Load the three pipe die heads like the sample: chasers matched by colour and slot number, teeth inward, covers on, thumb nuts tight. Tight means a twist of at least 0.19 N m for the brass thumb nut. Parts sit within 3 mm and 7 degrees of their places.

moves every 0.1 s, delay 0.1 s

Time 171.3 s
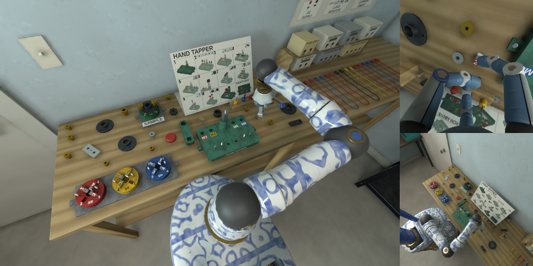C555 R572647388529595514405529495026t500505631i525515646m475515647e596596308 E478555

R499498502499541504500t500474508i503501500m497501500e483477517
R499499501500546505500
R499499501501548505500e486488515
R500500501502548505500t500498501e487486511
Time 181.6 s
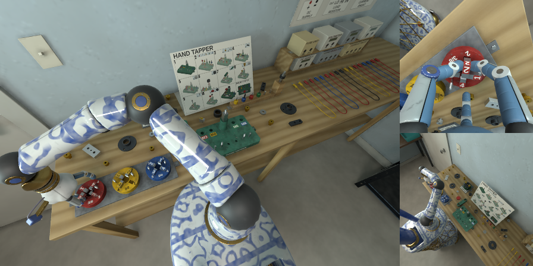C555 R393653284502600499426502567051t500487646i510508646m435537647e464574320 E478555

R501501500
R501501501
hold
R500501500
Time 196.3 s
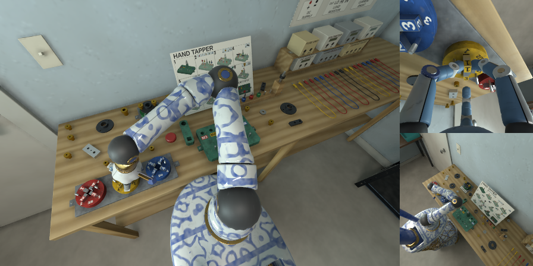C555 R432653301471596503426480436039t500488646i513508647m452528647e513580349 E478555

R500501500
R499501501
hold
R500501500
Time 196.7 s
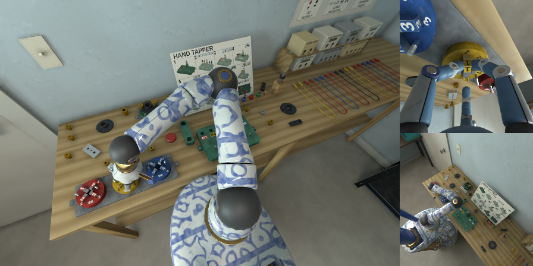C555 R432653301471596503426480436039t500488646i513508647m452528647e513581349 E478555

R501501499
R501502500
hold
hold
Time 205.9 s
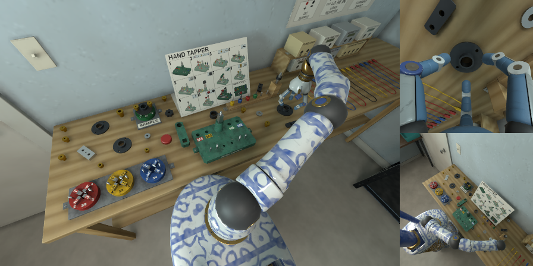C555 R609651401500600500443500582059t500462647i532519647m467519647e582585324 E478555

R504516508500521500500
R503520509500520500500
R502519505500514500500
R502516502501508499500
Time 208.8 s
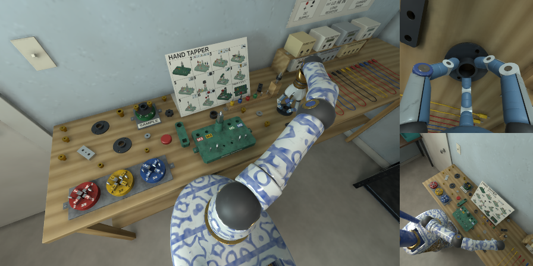C555 R610663404500600500468500595029t500478646i521511646m480512646e581592328 E478555

Rt500511495i487493494m514491493
Rt500499500i499500500m501500500
Ri501500500m499500500
Rt500499500i501501500m499501500
Rt500499500i502501500m499501500
Rt500498500i502501500m498501500
Rt500494500i505503500m495502500
Rt500493500i505503500m495503500
Rt500493500i505503501m495503500
Rt500495500i503503501
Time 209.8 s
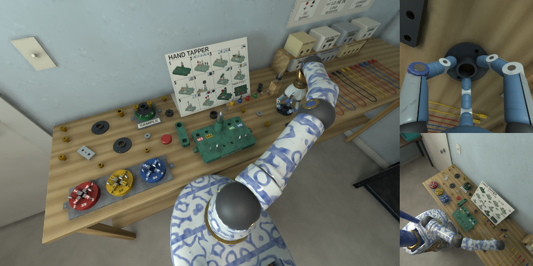C555 R610663404500600500468500595039t500473646i525513646m476514647e581592328 E478555

hold
Rt500502500i498500500m503498499
Rt500510498i489494497m513493496
Rt500518494i480489491m522487490
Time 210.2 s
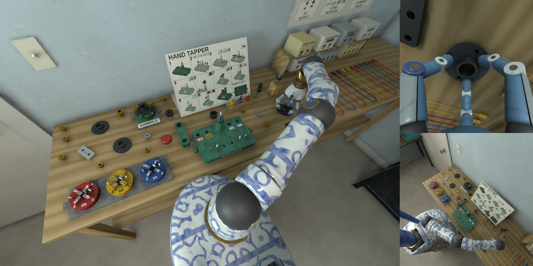C555 R610663404500600500468500595048t500467646i527515646m472516647e581592328 E478555

Rt500520492i476487488m524486488
R500500500t500494502i506504502m494504502
R500501500t500492503i508505503m492505503
Rt500491503i509506503m491506503
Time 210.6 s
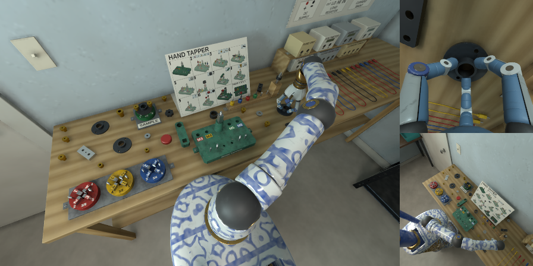C555 R610664404500600500468500595031t500476644i521511644m480511644e581592328 E478555

Rt500493502i507505502m495504502
Ri506505502m499501501
Rt500496501
hold
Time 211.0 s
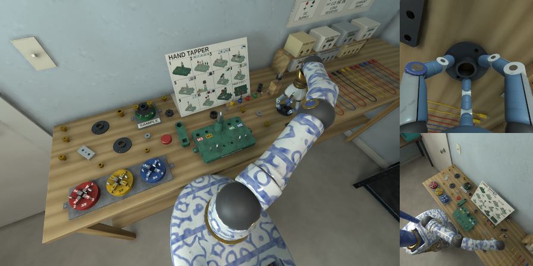C555 R610663404500600501468500595047t500468647i527516647m473516647e581592328 E478555

Rt500505500i497498500m505497499
R500503500i496498500m506496499
Rt500506499i496497500
Rt500506500i496497500m505497500
Rt500506500i496497500m504498500
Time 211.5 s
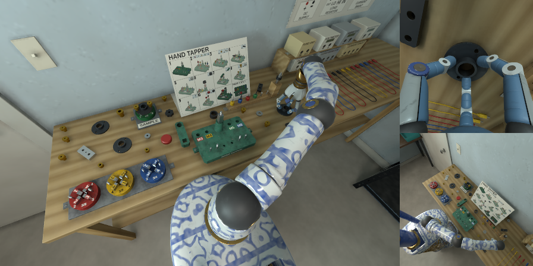C555 R610663404500600500468500595038t500473647i524514646m478513646e581592328 E478555

Rt500505500i496498500m500501500
Rt500499500i496498500m499500500
Rt500505498i495497498m506496497
Rt500513495i485492493m517489492
Rt500521490i477487487m525485486
Rt500523489i474485485m527484484
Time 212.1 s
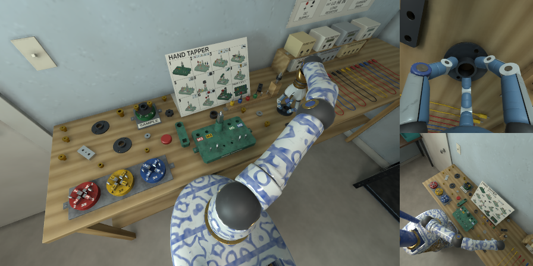C555 R610663404500600500468500595031t500477646i520512646m480512646e581592328 E478555

hold
Rt500521490
Ri475486485
hold
R500494500
R500480500
R500460500500500500500
R499443499
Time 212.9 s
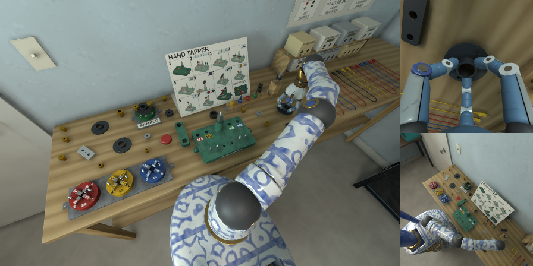C555 R610662404500600500468500595030t500477646i520511646m481512646e580590328 E478555

R493438495500498500500
R482442487500495500500
R469453476500490500500e505454465
R457466467500485501500
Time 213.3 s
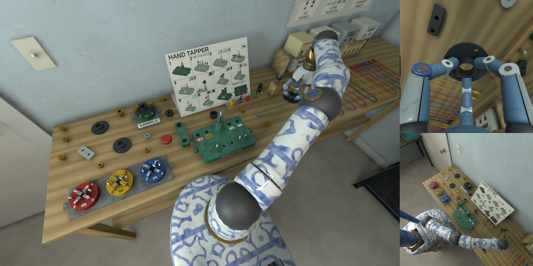C555 R607636401501600500465500594030t500477646i520511646m481512646e577578325 E478555

R448480461499482501500
R443491458499481501500
R442497458499479501500e492465456
R442499458499478501500e491472460
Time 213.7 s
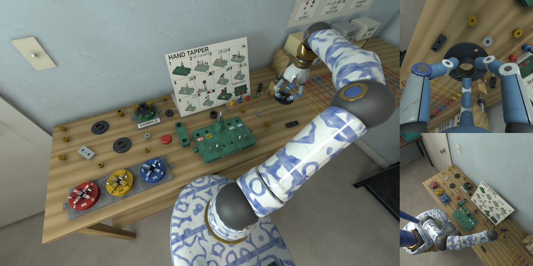C555 R587627386501600501444500583030t500477646i520511646m481512646e577558304 E478555

R442499460499476501500e488476465
R441499461499475501500i476485485m525483484e486479470
R439499463499473501500e487483474
R438500465499471501500e489488479
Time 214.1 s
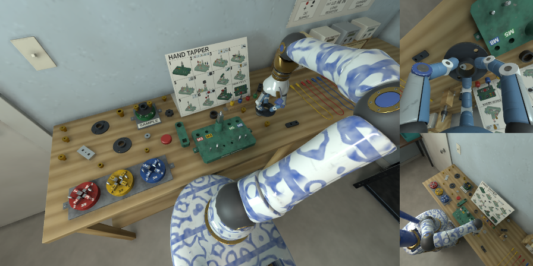C555 R563627369501600501419500559030t500477646i520511646m481512646e572546289 E478555

R437500468498470501500e492492486
R436499471498469501500
R434499474499468502500
R432499476499468502500
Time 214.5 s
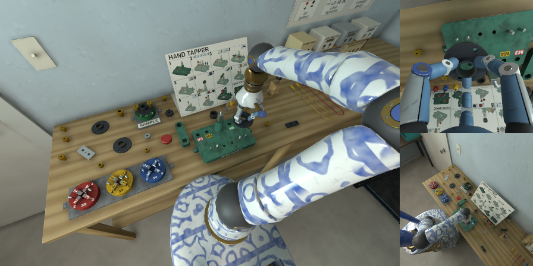C555 R537627355501600501402501520029t500477646i521510646m481512646e567541282 E478555

R432499476499469501500
R432499476499470501500i474487485m524483485
R433499475500471501500
R434499473500471502500
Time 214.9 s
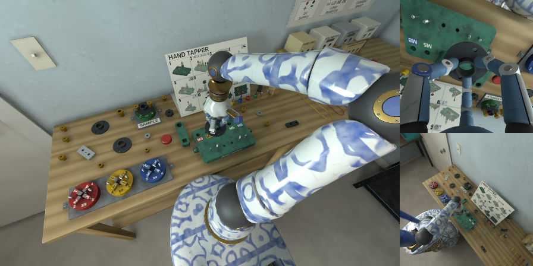C555 R512627345501600501402501480029t500477646i521510646m481512646e563540288 E478555

R435499470499471502500
R436499468499472501500e467493522
R437499466499472501500e461491518
R438499463500472502500
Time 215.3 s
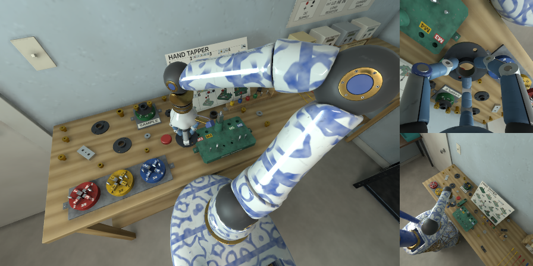C555 R482627332501600501421501438029t500477646i520511646m481512646e551537298 E478555

R439499463500471502500
R439499463499471501500
R437499464499471501500m523482485
R437498465499471502500
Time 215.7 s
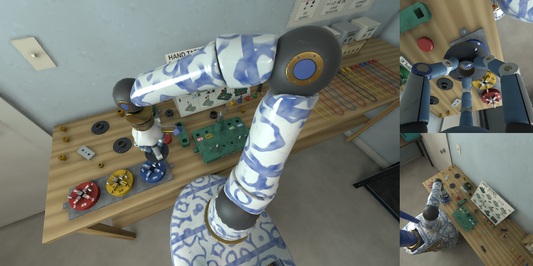C555 R456627316501600500453501412029t500477646i521511646m481512646e531535303 E478555

R436498467499471502500
R435499470500472502500e443521527
R434499472500474502500
R434499474500476502500
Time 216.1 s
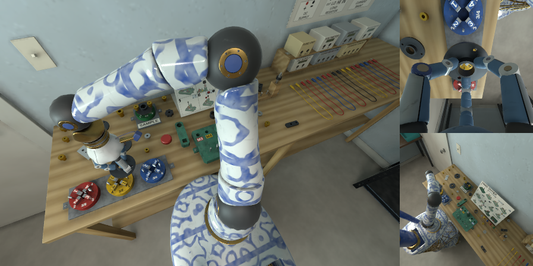C555 R430627302500600500493500400029t500477646i520511646m480511646e507540312 E478555

R435501476500478501500
R438504478500479501500
R447516482500483502500
R460532486500488502500m525484485
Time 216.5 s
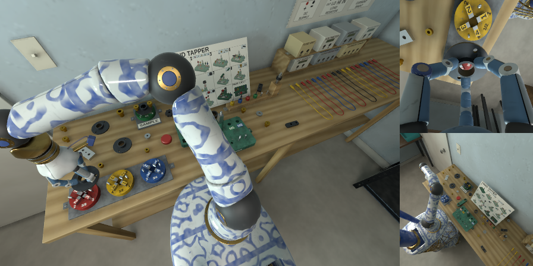C555 R403627292501600499526499404029t500477646i520511646m480510646e481553315 E478555

R474540491500492502500e471529501
R487538496
R495527498
R499512499500500501500
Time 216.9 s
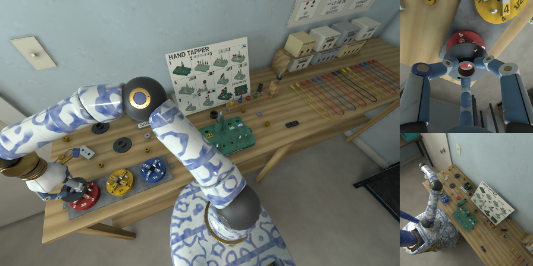C555 R391642288500600499538499408029t500477646i520511646m480510646e468564315 E478555

hold
Rm526485484
hold
R501500500
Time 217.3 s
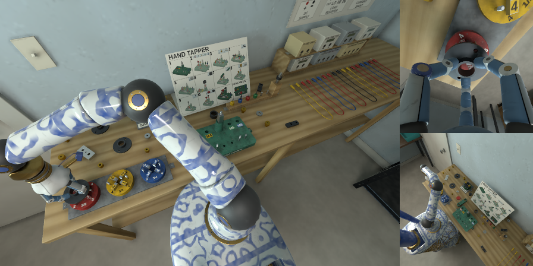C555 R391645288499600499538500408029t500477646i520511646m480510646e467566315 E478555

R501501500
R501502500
hold
R500501499
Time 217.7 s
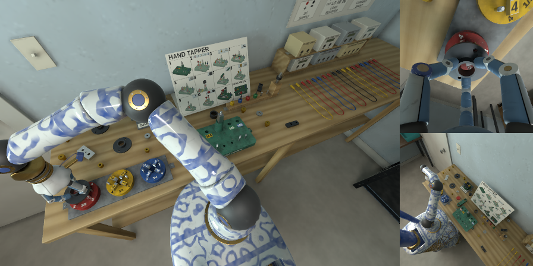C555 R391646288499600499538500408029t500477646i520511646m480511646e467566315 E478555

R500502500
R500504500
R500504500
R501504500
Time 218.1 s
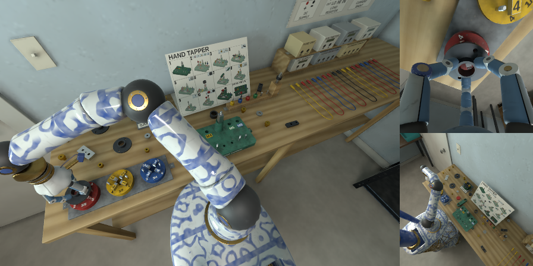C555 R391647288499600499538500408029t500477646i520511646m480511646e466566315 E478555

hold
hold
R500501500
R500499500499500499500
R501496500
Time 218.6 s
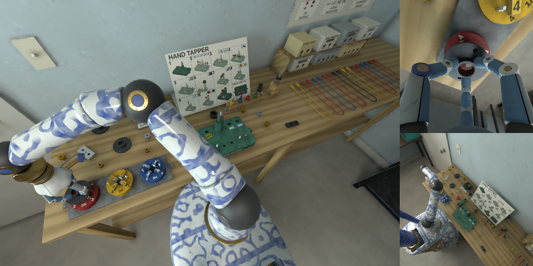C555 R391647288499600499538500408029t500477646i520511645m480511646e466566315 E478555

R501494500500500500500
hold
hold
hold
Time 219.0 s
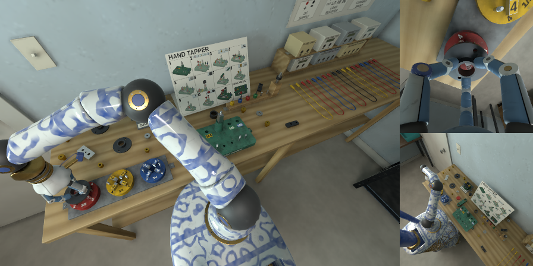C555 R391646288500600499539499408029t500477646i520511646m480511646e467566315 E478555

R500498500500504500500
R500498499500507500500
R500498499500506500500
R500499500
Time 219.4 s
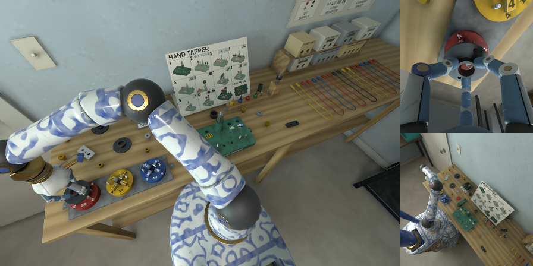C555 R391646288500600499534499406029t500477646i520511646m480511646e467565315 E478555

hold
hold
R500500499
R500501499i476485485m526486484
R500501500
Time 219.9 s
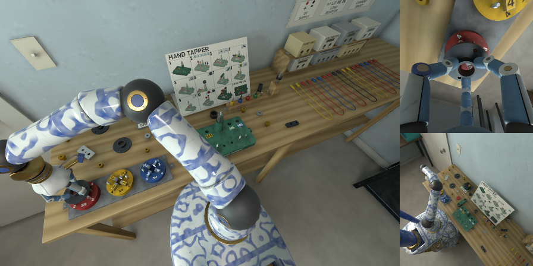C555 R391646288500600499531499405029t500477646i520511646m480511646e466565315 E478555

R500501500
R500502500
R500503500t501521490i474487485m524484485
R501503500
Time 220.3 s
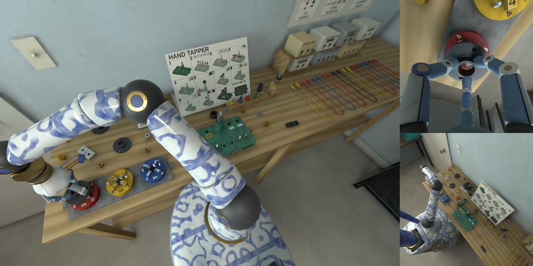C555 R391647288500600499532499405029t500477646i521509646m482512646e466566315 E478555

R501503500
R500503500
hold
hold
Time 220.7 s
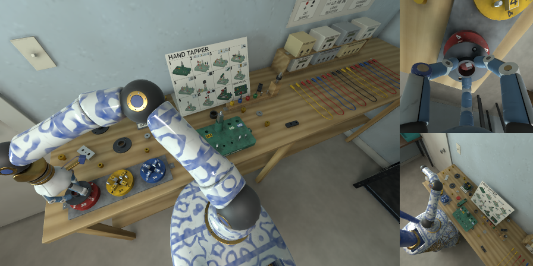C555 R391648287499600499532499405029t500477646i521510646m482511645e466566315 E478555

R500500500
R500497500t501521490i473487484m522484486
R500495500
R501494500
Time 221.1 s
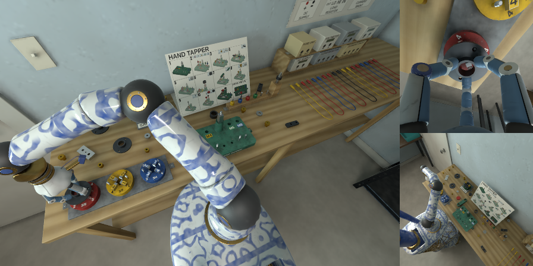C555 R391647287499600499531499405029t500477646i521510646m482511645e466566315 E478555

R501495500
hold
hold
hold
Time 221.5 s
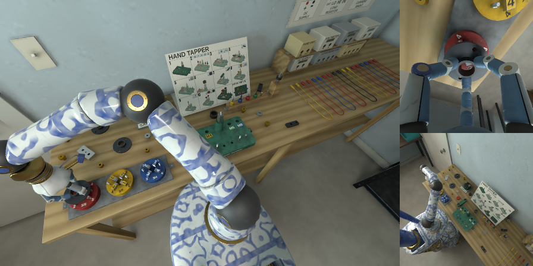C555 R391646288500600499532499405029t500477646i521510646m482511645e467565314 E478555

R500499500501503498500
R499499500502505497500
R499500499501504498500t501521490i472488484
R500501500
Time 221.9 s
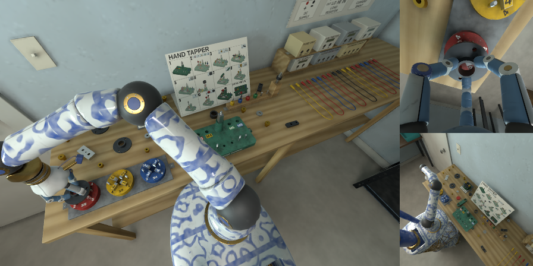C555 R391646288502600500527500404029t500477646i521510646m482511645e465565313 E478555

R501502500
R500503500
R500503500
R500503500
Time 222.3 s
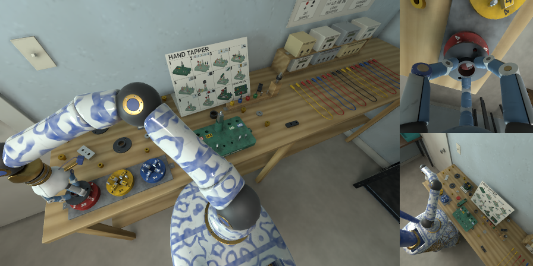C555 R391647287502600500527500404029t500477646i520511646m481511646e465566313 E478555

R500503500
hold
Rt501521490i475487485m525484484
hold
hold
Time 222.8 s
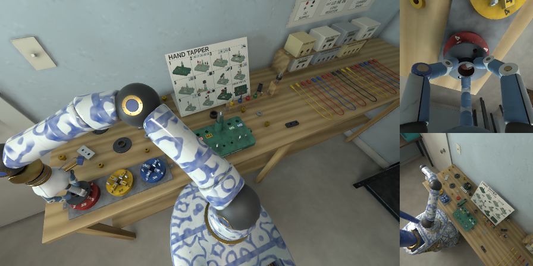C555 R390648287503600501527500404029t500477646i520511645m480511646e464566313 E478555

R500499500
R500496500
R500494500
R501493500
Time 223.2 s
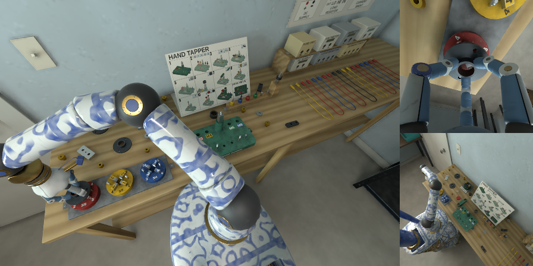C555 R390648287503600501527500404029t500477646i520510645m480510646e464566313 E478555

hold
hold
hold
R501499501500498503500
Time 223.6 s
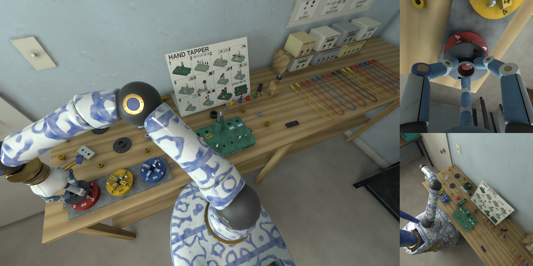C555 R391646287502600500527500404029t500477646i520511645m480510646e465565313 E478555

R502500501499495506500
R502500501t501521490i476487486m526485485
R501501500
R500502500
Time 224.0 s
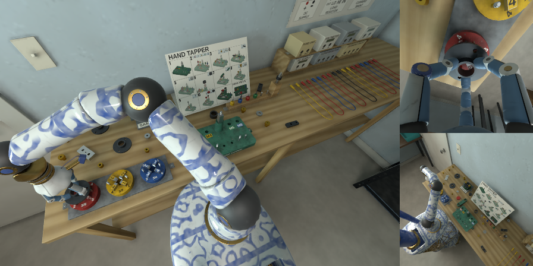C555 R391646288497600499531500405029t500477646i520511645m480510646e467564314 E478555

R500502500
R500503500
R500503500e499504504
R501502500
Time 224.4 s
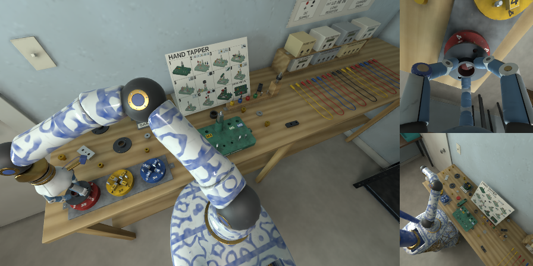C555 R391648288497600499531500405029t500477646i520511645m480511646e467565315 E478555

hold
hold
hold
R500502500
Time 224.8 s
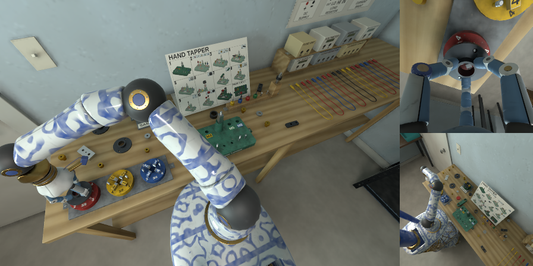C555 R391649288497600499531500405029t500477646i520511645m480511646e467566316 E478555

R500505500
R500506500
R500504500
R500502500500500501500
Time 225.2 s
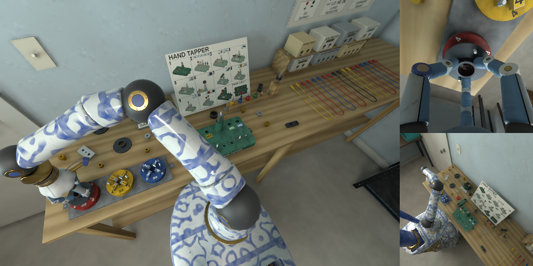C555 R391651288497600499531500405029t500477646i520511645m480511646e467566316 E478555

R501501500
hold
hold
Rt501521490i476486486m526485484
hold
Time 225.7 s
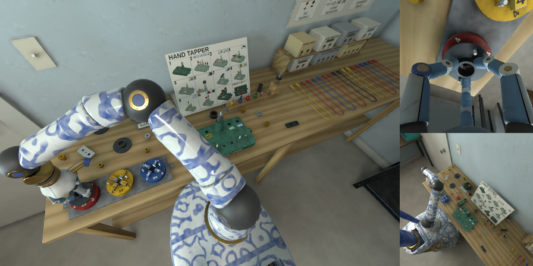C555 R391652288496600499531500405029t500477646i520511645m480511646e467566316 E478555

R500500500t501516493i481489490m520489489
Rt500506498i493496497m507496497
Rt500499500i500501500m499500500
Rt500499500i501501500m499500500
Rt500498500i501501500m498500500
